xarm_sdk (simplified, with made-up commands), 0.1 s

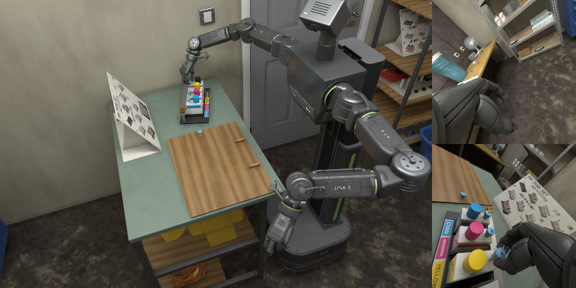R 459 -598 148, -1 1 -100, 86 51 0, 14, tips 13 25 104, 21 51 105, 5 51 104, -8 35 47, -18 35 43. L 472 486 231, 0 0 -100, -82 -57 0, 39, tips 13 -13 105, 20 -65 106, 6 -65 105, -9 -34 56, -18 -33 50. Base. Camera 733 930 1127, -18 -70 -69, -95 31 -7
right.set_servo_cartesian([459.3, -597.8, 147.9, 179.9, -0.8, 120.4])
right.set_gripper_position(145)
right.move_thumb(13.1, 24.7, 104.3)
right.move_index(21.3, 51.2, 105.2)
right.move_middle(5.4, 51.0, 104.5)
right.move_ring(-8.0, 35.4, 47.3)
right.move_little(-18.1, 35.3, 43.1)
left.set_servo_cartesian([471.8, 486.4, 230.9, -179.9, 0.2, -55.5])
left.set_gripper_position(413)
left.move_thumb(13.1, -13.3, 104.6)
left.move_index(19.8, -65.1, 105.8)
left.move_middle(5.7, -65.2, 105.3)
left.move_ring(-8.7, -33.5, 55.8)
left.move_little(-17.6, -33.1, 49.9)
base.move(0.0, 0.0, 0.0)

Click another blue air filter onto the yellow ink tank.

right.set_servo_cartesian([460.7, -600.3, 141.5, 179.8, 0.0, 119.8])
right.set_gripper_position(0)
right.move_thumb(16.2, 47.7, 96.0)
right.move_index(18.3, 38.7, 100.4)
right.move_middle(4.8, 41.3, 99.8)
right.move_ring(-8.1, 34.7, 47.9)
right.move_little(-17.9, 35.4, 43.2)
left.set_servo_cartesian([471.7, 486.5, 230.9, -179.9, 0.1, -55.5])
left.set_gripper_position(416)
left.move_thumb(13.2, -13.4, 104.6)
left.move_index(19.8, -64.9, 105.8)
left.move_middle(5.8, -65.9, 105.4)
left.move_ring(-8.7, -33.4, 55.7)
left.move_little(-18.0, -33.2, 49.2)
base.move(-0.1, 0.0, 0.0)
